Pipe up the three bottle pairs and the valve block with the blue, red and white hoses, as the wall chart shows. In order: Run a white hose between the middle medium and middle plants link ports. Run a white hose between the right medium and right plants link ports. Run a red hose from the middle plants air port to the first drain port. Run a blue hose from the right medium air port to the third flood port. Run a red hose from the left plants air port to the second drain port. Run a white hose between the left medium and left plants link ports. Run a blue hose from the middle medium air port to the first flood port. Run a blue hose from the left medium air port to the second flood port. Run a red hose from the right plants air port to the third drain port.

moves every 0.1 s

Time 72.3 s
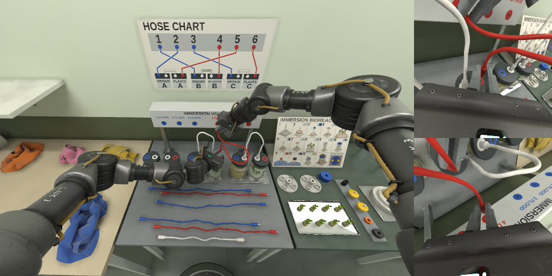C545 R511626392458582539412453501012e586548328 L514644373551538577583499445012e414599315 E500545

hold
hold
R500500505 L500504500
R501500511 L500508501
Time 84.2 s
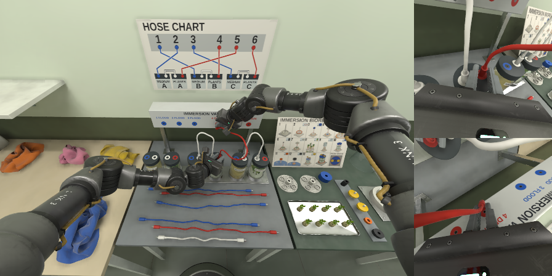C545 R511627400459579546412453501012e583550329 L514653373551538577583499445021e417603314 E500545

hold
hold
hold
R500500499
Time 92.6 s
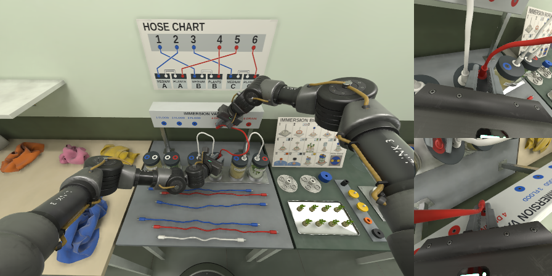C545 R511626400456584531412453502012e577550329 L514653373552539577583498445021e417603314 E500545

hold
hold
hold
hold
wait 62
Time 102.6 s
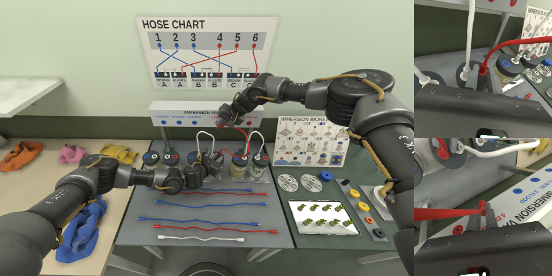C545 R513622395456584532412453502012e581546328 L512651369551539576583499445021e414602313 E500545

R515470473 L487490479500501502500
R521469474499499500500 L488493479499502503500
R525467476 L489493481498502503500
R529468475499501499500 L489493481498503503500
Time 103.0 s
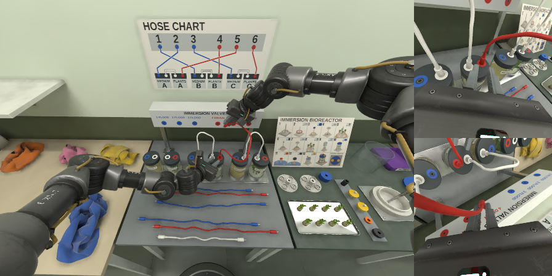C545 R521610386456584531412453501012e594537324 L507648362552542574582501443021e408600313 E500545

R531470470499504498500 L487493480498503504500e484490500
R532476461499509497500 L487493478498503505500e484487501
R532484453498513495500 L487494477497504506500
R530495447498516494500 L487495479497504506500
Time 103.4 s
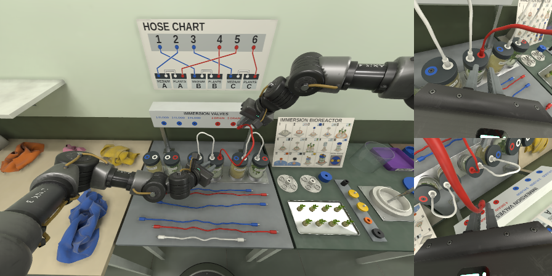C545 R533602371464586536411457513012e608529316 L502646353552548571579505439021e401596313 E500545

R527504446497518493500 L487495482496504507500
R523512450497520492500 L487497485496504507500
R520517454497521492500 L488498487496504506500
R517521460497521492500e481488507 L489500488497504506500
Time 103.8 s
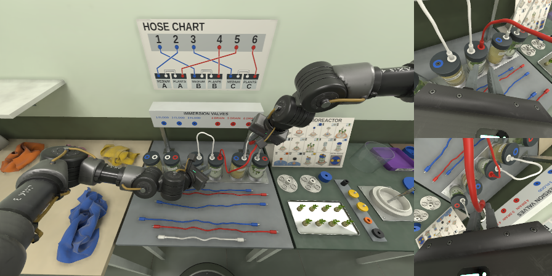C545 R542607352482590540414466537012e611525313 L497645348551556565575508434021e396591313 E500545

R516524464497520492500 L489499489497504506500
R515525470497520491500 L490499491497504506500
R513526474497520492500 L490500492497504505500
R512528477498521492500e450494519 L490501493497504505500
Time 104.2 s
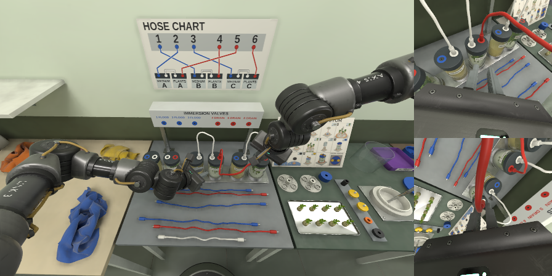C545 R548616341502592539424476560012e600522318 L494644344550561561571511430021e393586314 E500545

R511530478498521492500e447495518 L490501493497504506500
R510530481498521492500e448504518 L490500494497504506500
R509531482497521492500e450511516 L490501494497504506500
R509532484497521492500e450512514 L491501494497504505500
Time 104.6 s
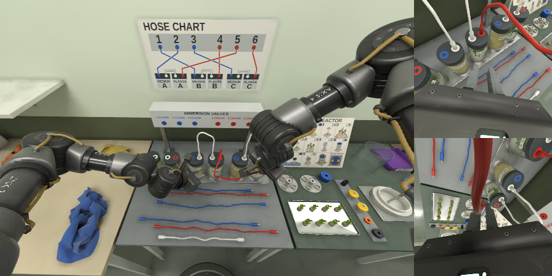C545 R552628333522592533441485580012e581524324 L490645342549567556566514426021e392580316 E500545

R509532486498520492500e455518512 L491502495497503505500
R508533487498520493500e462526510 L490502495497503505500
R507533487498520493500e470533509 L490501496497503506500
R508534487498520492500 L490501495496504506500
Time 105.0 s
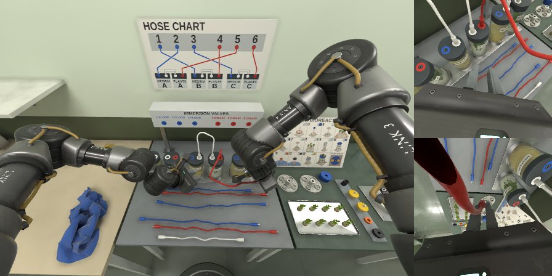C545 R555639329537590524461492591012e566532328 L487645340547572552562515423021e392575317 E500545

R508535487498520492500 L490501495496505507500
R508536487498520493500 L487503495496505508500
R507537488498521493500 L486503495496505509500
R507540487498520493500 L483503494495506510500e505479505
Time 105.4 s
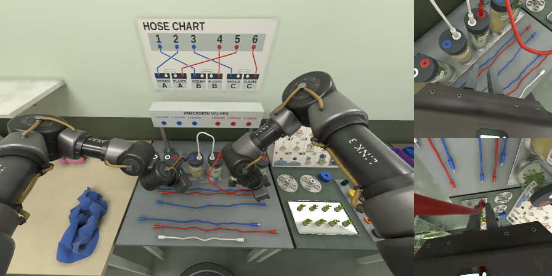C545 R558655324552585508490497599012e559548330 L481646338541580544555517418021e393568319 E500545

R507542487498520492500 L480504493494508512500e504476506
R506542487498517493500 L475504493493509514500e502474506
R504540489498515495500 L471505492492510515500e504474504
R502535491499510497500 L468505492491511516500
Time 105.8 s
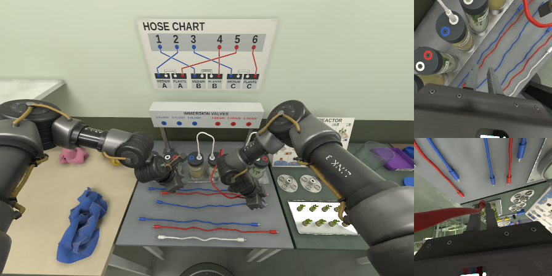C545 R560671319559580493512500599012e554565329 L471648335531590531541517410021e394559321 E500545

R501530493500507498500 L467506492491511517500
R500525495 L468505492491511517500
R500523497500502499500 L468506492491511517500
R500521498500502499500 L467506493491512518500
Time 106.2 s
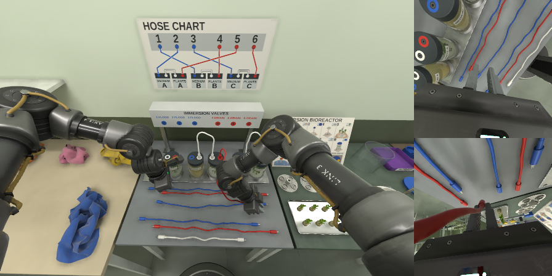C545 R560681317560579490517500599012e552575327 L459650332514598517524513404021e396552322 E500545

R500519498 L467506494491511517500
R500517498500501500500 L467506494492511517500
R500515498 L470505494492510515500e515492505
R500512499 L473504494493509514500
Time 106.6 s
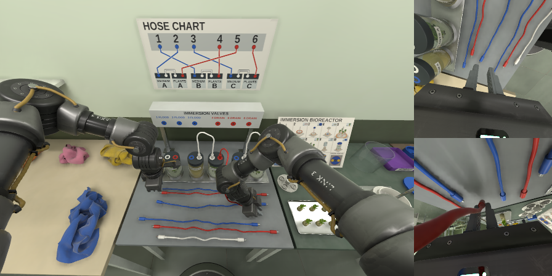C545 R560687317561579489518500598012e551582325 L447652329494600505507506400021e400549324 E500545

R500509500 L477503496494507511500
R500507500 L482504496496506509500
R500505500 L487503498497504507500
L493501499
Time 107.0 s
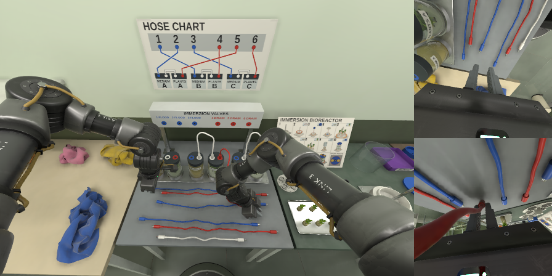C545 R560690317561579489518500598012e550584324 L441654328484599501500501400021e404548325 E500545

L498500500
hold
hold
R500501499500501500510 L500500500
R500501499500501500509
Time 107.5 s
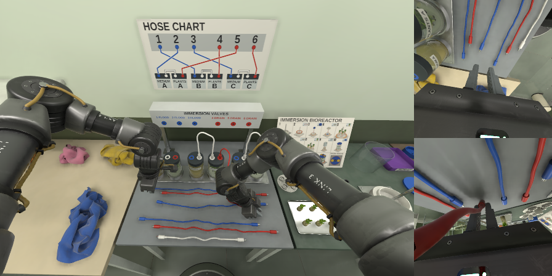C545 R560690317561579489519500598012e550584324 L440654328483598500500500400021e404548325 E500545

hold
hold
R499497500500500503500
R497492501501500507500
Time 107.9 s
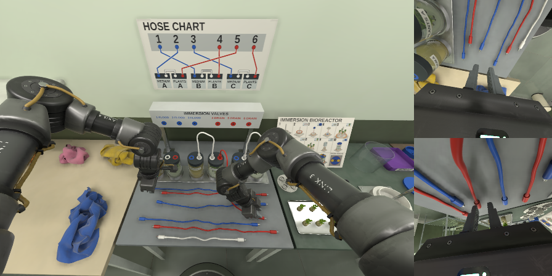C545 R560689316559580488519500598021e551584324 L440654328483598500500500400021e404548325 E500545

R495487502502500512500
R493485502503500517500
R491484501504500520500e555479506
R489485501504500521500e559485501
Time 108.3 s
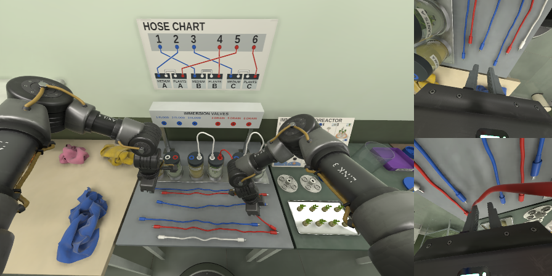C545 R557684317540591492519500598021e565575328 L440654328483599500500500400021e404548325 E500545

R489487502504500519500e555493496
R490489503503500516500e547495494
R492492502502500513500
R494495501502500509500
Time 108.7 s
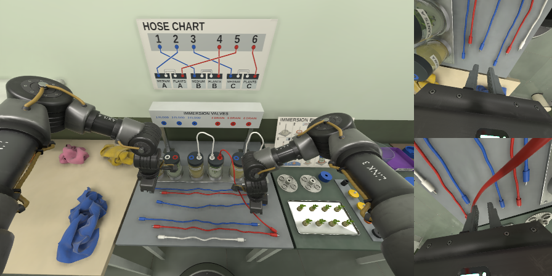C545 R553680318521598496519500598021e583573326 L440653328483598500500500400021e404548325 E500545

R496497501501500506500
hold
R499500500500500501500
hold
hold
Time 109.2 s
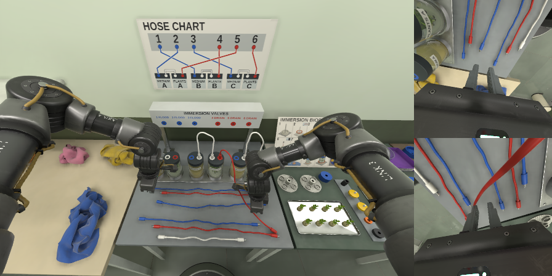C545 R552679318517598496519500598021e587572326 L440653328483598500500500400021e404548325 E500545

hold
hold
hold
R501500499
hold
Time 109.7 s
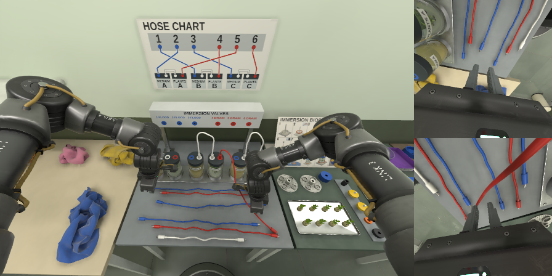C545 R552679318517598496519500598021e587572326 L440654328483598500500500400021e404548325 E500545

hold
hold
hold
hold
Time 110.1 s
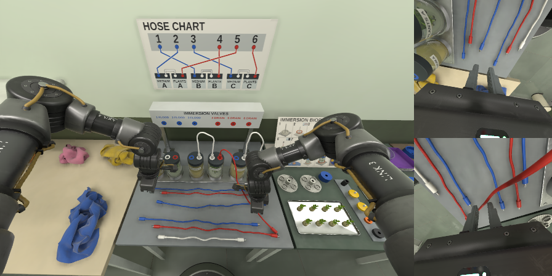C545 R553679318517598496519500598021e587572326 L440654328483598500500500400021e404548325 E500545

R504498496500505500500
R508496492500510501500
R514495487500516501500
R516495485501519501500
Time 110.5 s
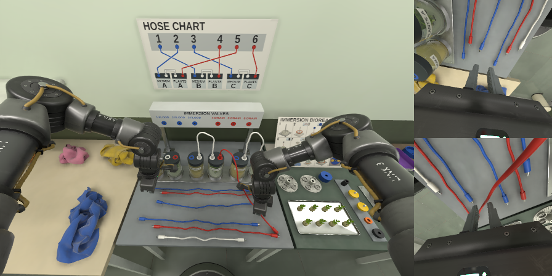C545 R556678315516599494533500594021e592572324 L440654328483599500500500400021e404548325 E500545

R518496483501521501500
R517497483501521501500
R517499483500521501500
R516500484500521501500
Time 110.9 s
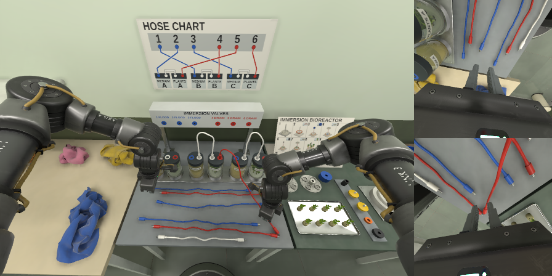C545 R563677308512599491558500582021e602572320 L440654328483598500500500400021e404548325 E500545

R515501485500519501500e521500489
R513502487500516501500
R510502491500511500500
R506502494500508500500
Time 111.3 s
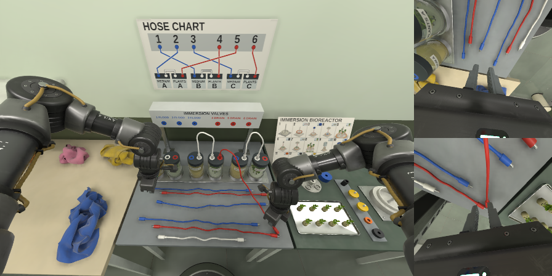C545 R567678304510599489573500569021e609573316 L440654328483598500500500400021e404548325 E500545

R503501497
hold
hold
R502508501503503502500
R504516502505506504500
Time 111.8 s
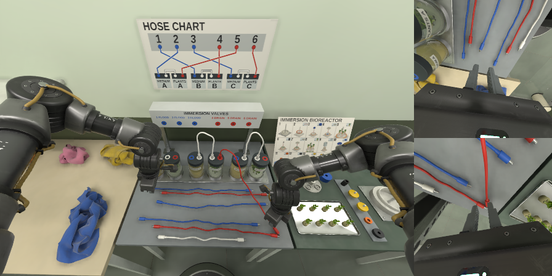C545 R568679304509599490575500566021e611574315 L440654328483598500500500400021e404548325 E500545

R507525501507509506500
R507528502507509506500
R507528501506507504500
R504524502504505503500
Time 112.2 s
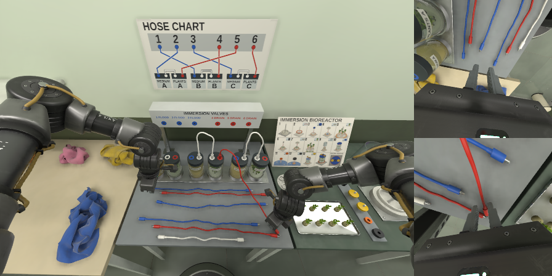C545 R570689304501600498582500558021e618581308 L440653328483598500500500400021e404548325 E500545

R501518501
R500512500
R502506496
R505502492
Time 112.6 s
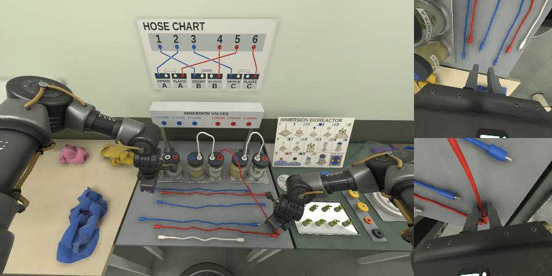C545 R571694304500600499583501556021e620585305 L440654328483599500500500400021e404548325 E500545

R507501489e511504489
R507500489e512505487
R507500489
R506500490500500499500
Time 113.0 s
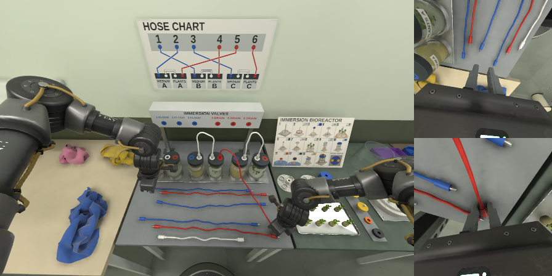C545 R574695300500600499583501556021e624586301 L440654328483598500500500400021e404548325 E500545

R504499494495500496500
R501498498489500493500
R499497502485500490500
R499497502483500489500
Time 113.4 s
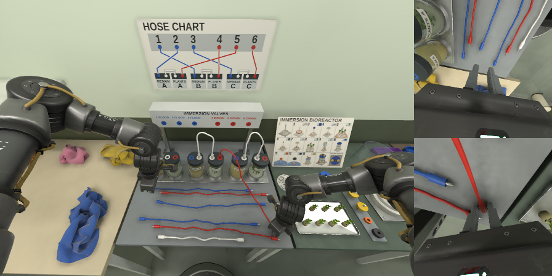C545 R575694299507599488583501556021e618586306 L440654328483598500500500400021e404548325 E500545

R499496502483500488500
R500496501484500489500
R500497500489500492500
hold
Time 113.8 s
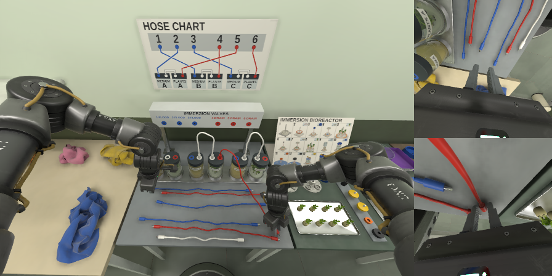C545 R575693299520593469583500556021e605587314 L440654328483598500500500400021e404548325 E500545

hold
hold
R500500500500500500492
hold
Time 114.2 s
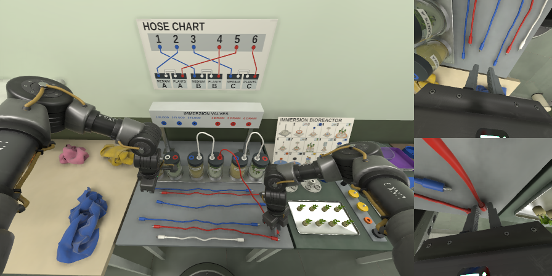C545 R575693299521592468583500556021e603587315 L440654328483598500500500400021e404548325 E500545

hold
hold
hold
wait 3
R500501500
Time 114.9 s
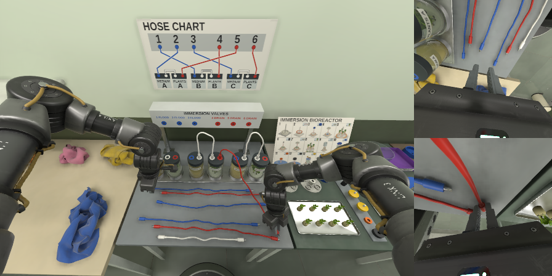C545 R575693299521592468583500556014e603587315 L440654328483598500500500400021e404548325 E500545

R500504500
R500508499
R500509499
R500508499
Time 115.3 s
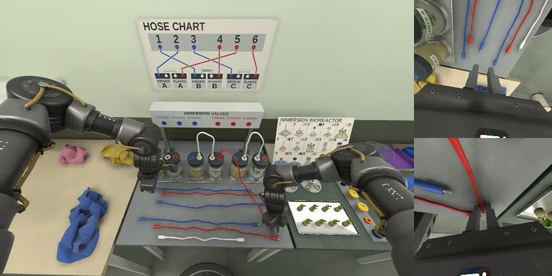C545 R575694299521592468583500556014e603589314 L440654328483598500500500400021e404548325 E500545

hold
R500506499500500500493
R500504499500500501493
R500502499500500501493
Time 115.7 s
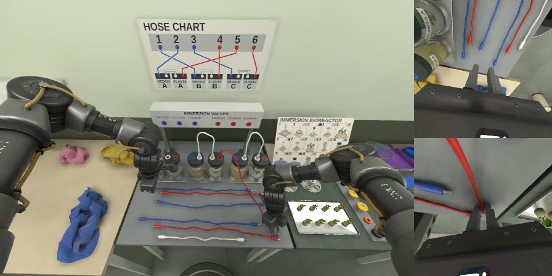C545 R575694300522592468583500556012e603589315 L440654328483599501500501400021e405548325 E500545

hold
R501501500500500500500
hold
hold
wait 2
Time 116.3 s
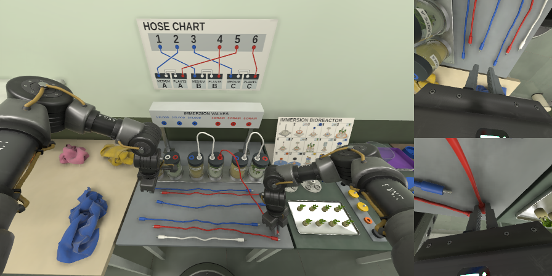C545 R575694299521592468583500556012e603589314 L440654328483599500500500400021e404548325 E500545

R498490503501499500500
R494478507501496500500e498483508
R489468511502493501500e493476513
R485465513502489501500
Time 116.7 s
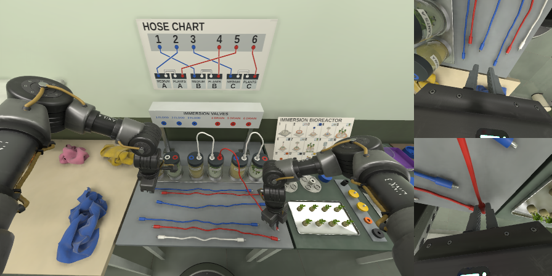C545 R572686302522593471579500561012e602584317 L440654328483598500500500400021e404548325 E500545

R482464515503486501500
R480464517504483501500e478470518
R479465518505481501500e473466519
R478467518505479501500e470466518
